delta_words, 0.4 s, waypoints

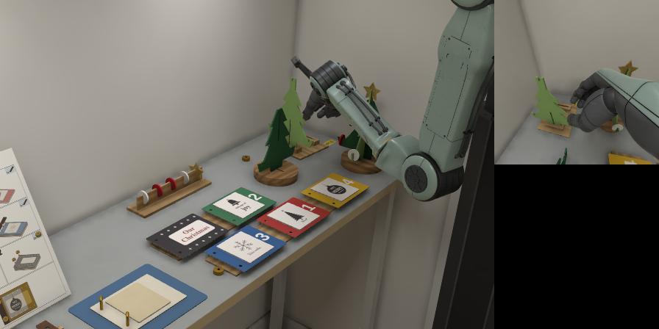R 215 717 1783, -34 81 47, 72 -9 69, 24, tips 20 34 148, 30 77 150, 8 78 150, -13 48 80. Camera 862, 2 44 90, 100 -5 0

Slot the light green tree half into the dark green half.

R left 28 down 64 away 38 close 1t500500500m500501500r500500500
